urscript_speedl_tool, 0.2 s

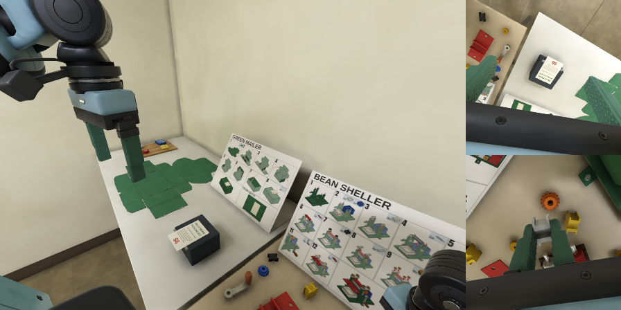R 307 479 165, 0 100 0, 15 0 -99, 18. L -197 151 297, 0 100 0, -80 0 60, 110. Base. Head 37 25. Camera 1382, 0 42 91, 100 0 0

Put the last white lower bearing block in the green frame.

speedl(in_tool([0.053, 0.129, -0.164, -0.02, 0.00, -0.46]), a=5) # right
rq_move(255) # right
speedl(in_tool([0.000, 0.000, 0.000, 0.00, 0.00, 0.00]), a=5) # left
rq_move(0) # left
set_base([0.000, 0.000, 0.00])
set_head([0.00, 0.00])
